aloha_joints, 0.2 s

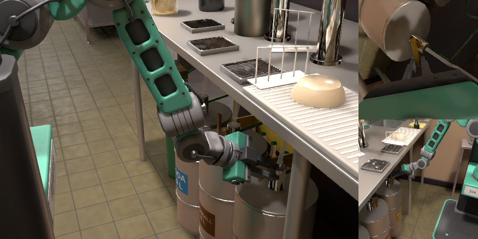R joints 96 45 12 107 -14 -40 30, 65 -613 594, 10 -83 -55, 74 -31 60, 17. Torso joints 331. Camera -680 -205 1174, 86 -20 -46, -24 -97 -3
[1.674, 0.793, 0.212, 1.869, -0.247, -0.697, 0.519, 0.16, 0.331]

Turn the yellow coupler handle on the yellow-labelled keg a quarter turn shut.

[1.706, 0.846, 0.229, 1.835, -0.299, -0.768, 0.665, 0.00, 0.330]
